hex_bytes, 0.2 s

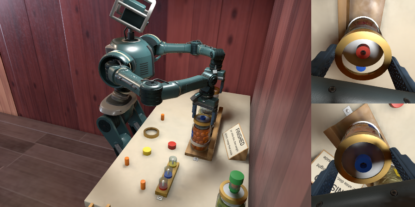R 241 604 994, -1 100 0, -78 -1 62, 90. L 343 572 1276, 0 100 0, -89 0 46, 88. Base. Camera 791, 1 47 88, 100 -2 0

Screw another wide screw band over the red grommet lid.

80080080080080080045980180489880080080044E800800800
